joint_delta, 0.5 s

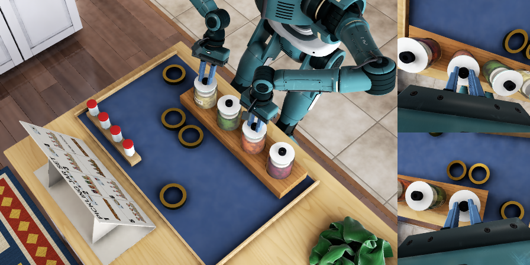R joints 113 17 -111 115 -102 62 80, 427 15 159, 39 16 -91, 38 -92 0, 21. L joints 120 55 -122 114 -82 74 58, 432 254 158, 9 1 -100, 7 -100 0, 23. Torso joints 367. Base. Camera 1124 849 1497, -34 -43 -84, -76 65 -2

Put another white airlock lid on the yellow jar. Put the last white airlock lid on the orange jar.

R500500501500500501500515 L501500500501500500501513
